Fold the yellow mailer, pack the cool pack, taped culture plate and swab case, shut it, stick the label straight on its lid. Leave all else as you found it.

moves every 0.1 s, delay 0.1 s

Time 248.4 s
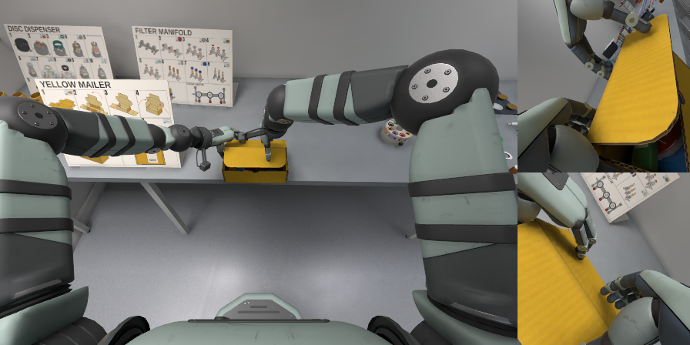C555 R503624361502599486488514598071t513497605i518581606m503581605r489582602e547536301 L477636370525595520426532441066t513500605i517419605m503423605r489426602e418551303 E500555

R501503498510500501500t499504500i500495500m500494500r500494500e507502502 Lt500501500m500499500
R501505498517500502500t500508500i500492500m500491500r500491500 Li500504500
R501507497520500503500t500509499i500490499m500495500r500495500 Lt501500500
R502507498520500503500t500510500i500497500m500495500r500495500 Lt502496501i500506501m500501500
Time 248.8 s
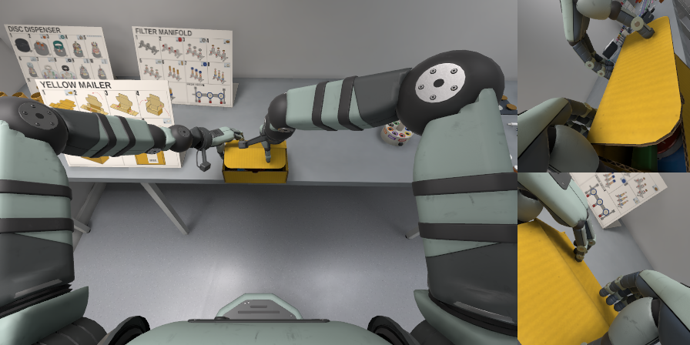C555 R503626361500600499488501599063t512500605i518577606m503576605r489576602e550536302 L477636370525595520426532441069t512502605i517418605m503422605r489426602e418551303 E500555

R501507499520500503500t500504500i500497500m500495500r500496500 Lt502494501
R501507500521500503500t500505500i500497500r500496500 Lt502495501r500501500
R501507500521500503500 Lt502495501i500507501m500501500
R501507501520500502500t501503500i499500500r500497500 Li500507501
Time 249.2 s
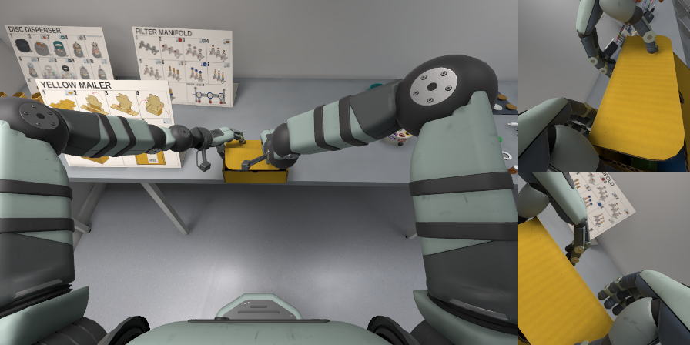C555 R503629362496596527488472595053t512504605i518571606m503570605r490570602e549538303 L476636370525595520426531441067t512500605i517419605m503423605r489426602e418551303 E500555

R501508501520501502500t501507500i500499500m500499500r500496500 Lt501495500
R500507501518500502500i500499500
Rt501508500i500496500m500497500r500496500
R500501500504500501500t502502500i499500500m500501500r500503500 Lm500501500
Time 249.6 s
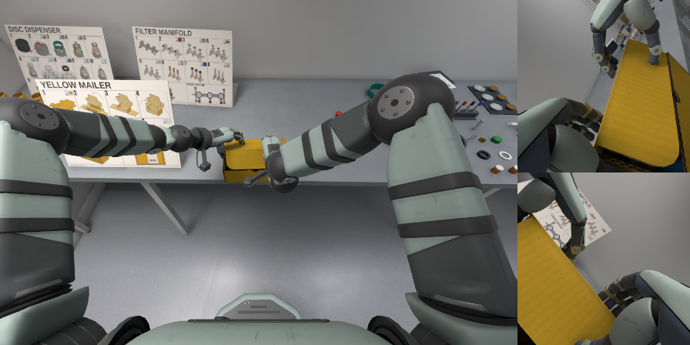C555 R503631363494585552490447584048t511508604i518569605m503568605r490567602e545546306 L476637370524595520426531440064t512499605i517421606m503423605r489426602e418551303 E500555

Ri500501500m500501500 Lt501498500i501504500r500501500
Rt503501500 Lt501499500i501503500
R500500500t502503500i500498500m500499500r500498500 Lt501500500i501502500m500499500
R500500501501499500500t502509500i500495500m500497500r500493500 Lt501500500
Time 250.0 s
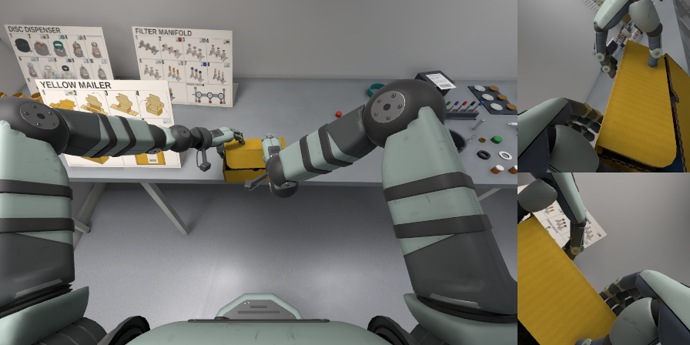C555 R503631363493583555490444583047t511509604i517569605m503568605r490569602e544547306 L476636370524595520426531440064t512499605i517421605m503424605r489427602e418551303 E500555

R500501502502498500500 Lt501500500i501501500
R500501502503498500500i500496500m500497500
R499501502503498501500t502501500i500502500m500501500r500504500 Lt502500500
R499501503502498501500t503500500m500501500
